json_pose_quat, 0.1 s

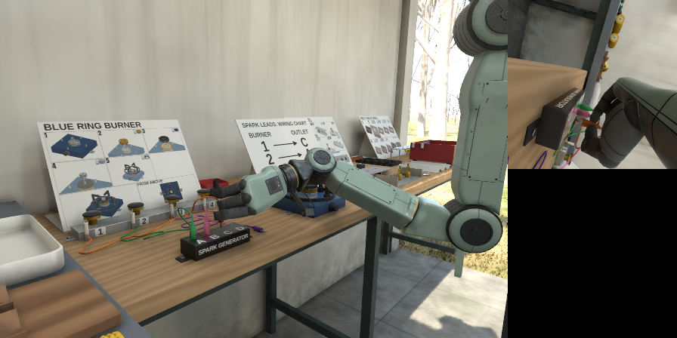R 617 101 932, 93 -1 -37, 4 100 8, 0, tips 23 40 128, 25 66 131, 8 54 76, -13 52 68. Camera 381 761 1152, 22 -96 -17, -97 -22 0
{"arm": {"position": [0.617, 0.101, 0.932], "rotation": [0.561, 0.040, 0.827, 0.021], "gripper": 0.000, "thumb": [0.023, 0.040, 0.128], "index": [0.025, 0.066, 0.131], "middle": [0.008, 0.054, 0.076], "ring": [-0.013, 0.052, 0.068]}}

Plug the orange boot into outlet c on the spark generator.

{"arm": {"position": [0.617, 0.102, 0.929], "rotation": [0.560, 0.041, 0.827, 0.022], "thumb": [0.024, 0.046, 0.126], "index": [0.025, 0.061, 0.129], "middle": [0.008, 0.053, 0.076]}}
